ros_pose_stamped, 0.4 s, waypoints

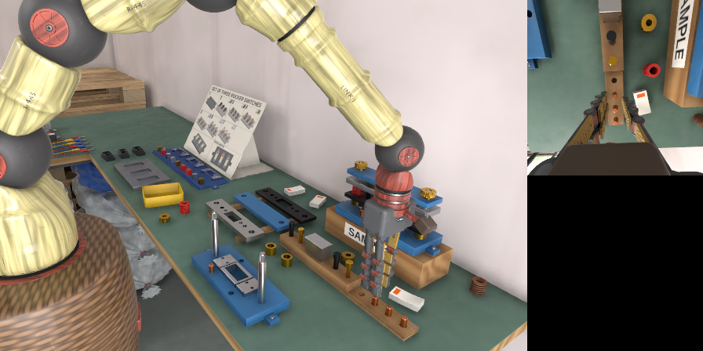R 671 -135 73, 0 0 -100, 96 29 0, 28. Base. Camera 248 -696 570, 28 88 -38, 96 -29 2
pose: {position: {x: 0.6715, y: -0.1346, z: 0.0729}, orientation: {x: 0.597, y: 0.802, z: -0.001, w: 0.001}}
gripper: {position: 0.0280}
base: {forward: 0.0000, left: 0.0000, turn_left: 0.000}

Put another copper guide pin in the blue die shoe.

pose: {position: {x: 0.6723, y: -0.1356, z: 0.0439}, orientation: {x: 0.597, y: 0.802, z: -0.002, w: 0.001}}
base: {forward: 0.0001, left: 0.0000, turn_left: 0.000}
